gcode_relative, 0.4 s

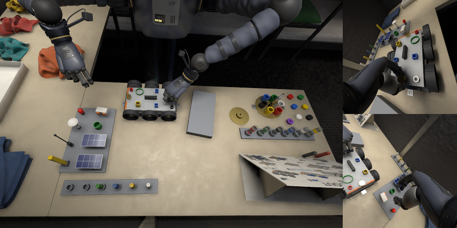R 481 -291 243, 0 1 -100, 91 42 0, 25, tips 15 27 124, 24 67 125, 6 67 125, -10 40 66, -21 39 59. L 447 41 79, 0 0 -100, -51 86 0, 23, tips 15 -27 124, 24 -65 125, 6 -65 125, -10 -42 56, -22 -42 51. Base. Camera 883 -7 744, -46 6 -89, 1 100 6

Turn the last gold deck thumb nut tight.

T1 G91 G1 X0.0 Y0.0 Z0.0 A0.0 B0.0 C0.0 S25.0
T2 G91 G1 X0.7 Y0.5 Z0.0 A-0.1 B0.1 C36.7 S30.2
T2 M100 (thumb) -0.2 3.1 -0.7
T2 M100 (index) 0.0 -3.7 0.0
T2 M100 (middle) 0.0 -3.9 0.0
T2 M100 (ring) 0.1 0.5 2.1
T2 M100 (little) -0.7 1.2 3.3
